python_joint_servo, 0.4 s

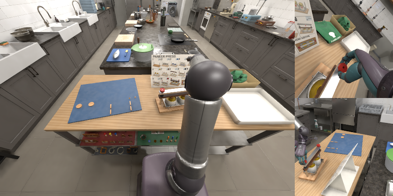R joints -2 26 -23 84 -24 53 69, 573 -220 1040, 1 2 -100, 28 -96 -2, 27, tips 16 25 124, 24 66 126, 7 68 125, -10 42 56, -22 42 51. Torso joints 627. Base. Head 0 48. Camera 22 153 1511, 67 0 -74, 0 -100 0
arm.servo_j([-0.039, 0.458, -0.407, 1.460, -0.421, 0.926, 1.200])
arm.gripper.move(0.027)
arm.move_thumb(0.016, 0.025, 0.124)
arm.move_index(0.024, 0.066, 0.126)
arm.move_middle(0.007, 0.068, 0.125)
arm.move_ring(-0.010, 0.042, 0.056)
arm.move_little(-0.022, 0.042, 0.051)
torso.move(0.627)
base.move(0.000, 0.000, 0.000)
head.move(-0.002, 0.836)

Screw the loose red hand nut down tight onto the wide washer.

arm.servo_j([-0.071, 0.766, -0.555, 1.020, -0.248, 1.594, 1.821])
arm.gripper.move(0.012)
arm.move_thumb(0.016, 0.030, 0.123)
arm.move_index(0.024, 0.062, 0.125)
arm.move_middle(0.006, 0.064, 0.124)
arm.move_ring(-0.011, 0.042, 0.056)
arm.move_little(-0.021, 0.041, 0.051)
